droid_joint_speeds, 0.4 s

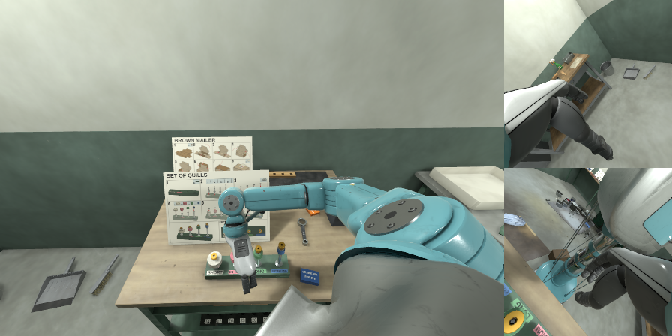R joints 35 52 -55 109 92 -93 -99, 271 -230 984, 1 0 -100, -83 55 0, 29, tips 15 25 124, 24 69 125, 6 69 125. L joints 38 119 -38 135 71 -57 71, 330 461 1231, 1 0 -100, -87 -50 -1, 96, tips 15 12 123, 21 -106 124, 4 -106 125. Torso joints 469. Base. Head -46 36. Camera 87 -62 1541, 56 -58 -59, -72 -70 0

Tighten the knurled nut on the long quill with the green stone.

[0.46, -0.14, -0.54, -0.04, -0.09, -0.48, -0.86, 0.70, 0.000, 0.000, 0.000, 0.000, 0.000, 0.000, 0.000, 0.000, 0.000, 0.00, 0.00, 0.00, 0.00, 0.00, 0.00, 0.00, 0.00, 0.000, 0.000, 0.000, 0.000, 0.000, 0.000, 0.000, 0.000, 0.000, 0.001, 0.000, 0.000, 0.000, 0.00, 0.00]
